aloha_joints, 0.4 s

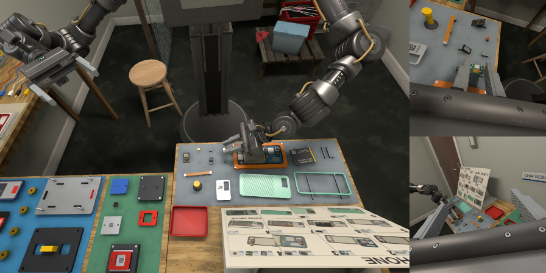R joints 7 52 29 119 -59 18 -112, 498 -366 345, 65 76 -7, 76 -65 2, 110. L joints 61 28 -82 82 -39 14 -134, 542 13 46, 0 -82 -57, -100 0 0, 25. Torso joints 753. Camera 874 -42 675, -52 -3 -85, 5 100 -6
[1.061, 0.482, -1.439, 1.439, -0.678, 0.240, -2.333, 0.22, 0.120, 0.899, 0.498, 2.071, -1.036, 0.311, -1.955, 1.00, 0.753]

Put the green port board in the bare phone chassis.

[1.109, 0.511, -1.481, 1.290, -0.720, 0.426, -2.444, 0.20, 0.120, 0.899, 0.498, 2.071, -1.036, 0.311, -1.955, 1.00, 0.753]
